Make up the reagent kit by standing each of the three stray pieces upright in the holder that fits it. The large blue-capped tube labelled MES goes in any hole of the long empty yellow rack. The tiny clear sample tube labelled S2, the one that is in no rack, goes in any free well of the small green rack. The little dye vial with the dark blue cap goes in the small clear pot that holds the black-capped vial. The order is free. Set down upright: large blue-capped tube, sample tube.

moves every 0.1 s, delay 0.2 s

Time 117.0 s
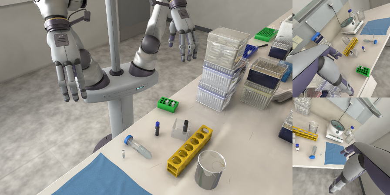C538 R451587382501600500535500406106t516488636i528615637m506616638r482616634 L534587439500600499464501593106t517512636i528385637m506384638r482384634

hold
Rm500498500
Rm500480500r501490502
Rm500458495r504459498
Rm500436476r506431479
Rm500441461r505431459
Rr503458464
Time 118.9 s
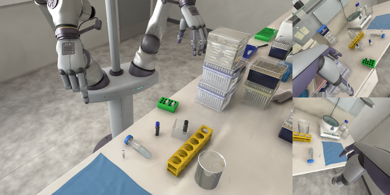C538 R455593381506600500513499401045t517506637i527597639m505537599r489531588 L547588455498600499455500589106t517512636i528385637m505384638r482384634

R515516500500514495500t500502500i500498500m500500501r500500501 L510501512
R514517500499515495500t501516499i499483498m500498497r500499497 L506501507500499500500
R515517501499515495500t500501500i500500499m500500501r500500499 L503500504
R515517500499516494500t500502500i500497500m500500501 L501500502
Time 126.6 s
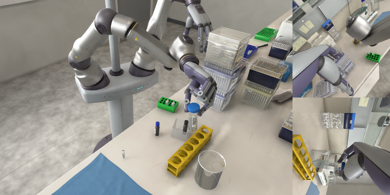C538 R539602371462550422579475445004t516530637i524568638m506532579r489528570 L554589463497600499451500587106t517512636i528385637m506384638r482384634

R508514497498496504500
R503514498t502514497
R501511499
R500505499
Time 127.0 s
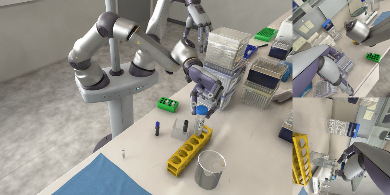C538 R544604370465542416588483455004t518530637i524568638m505532579r489528570 L554589463497600499451500587106t517512636i528385637m505384638r482384634

R500502499
R500501500
hold
hold
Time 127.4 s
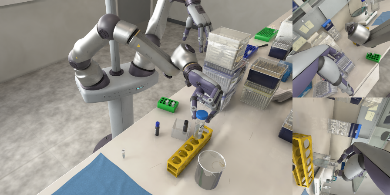C538 R545607369466542416588483455004t517530637i524568638m505532579r489528570 L554589463497600499451500587106t517512636i528385637m505384638r482384634

R498504500501500501500
R496510500502500501500
R497516500
R499520500
R500521500
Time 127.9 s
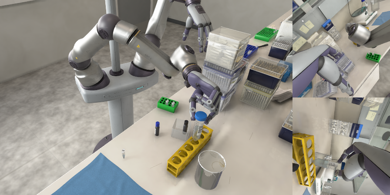C538 R544610369465543417588484455004t517530637i524568638m505532579r489528570 L554589463497600499451500587106t517512636i528385637m505384638r482384634

R500518500
R501515501
R500512500
Rt501514497
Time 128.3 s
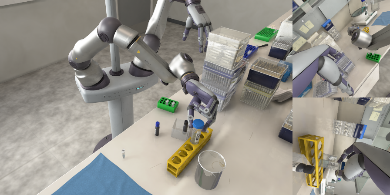C538 R544617369465543417588484455004t517530637i524568638m505532579r489528570 L554589463497600499451500587106t517512636i528385637m505384638r482384634

R500502500
hold
hold
Rt502510497i499490497
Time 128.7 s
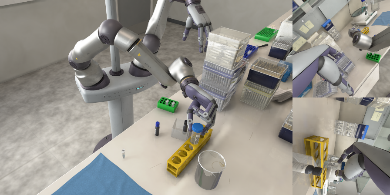C538 R544621369465543417588484455004t516530637i524568638m506532579r489528570 L554589463497600499451500587106t517512636i528385637m506384638r482384634

Rt501503499i500497499
Rt500499500i500501500
Rt500499500i500501500
Rt500498500i500502500
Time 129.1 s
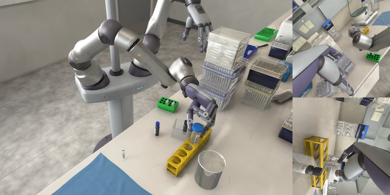C538 R544621369465543417588484455005t516529637i524568638m505532579r489528570 L554589463497600499451500587106t517512636i528385637m506384638r482384634

Rt500498500i500502500
Rt501495500i501506500m500500503r500500503
Rt501492500i501510500m500502510r500501509
Rt501494500i501509500m500502510r500501512
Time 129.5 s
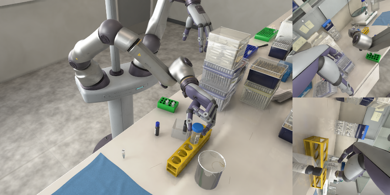C538 R544621369465543417588484455008t515527637i524571638m505532579r489528570 L554589463497600499451500587106t517512636i528385637m506384638r482384634

Rm500503510r500501512
Rm500502509r500502509
Rm500502508
R500499501m500501506r500501503
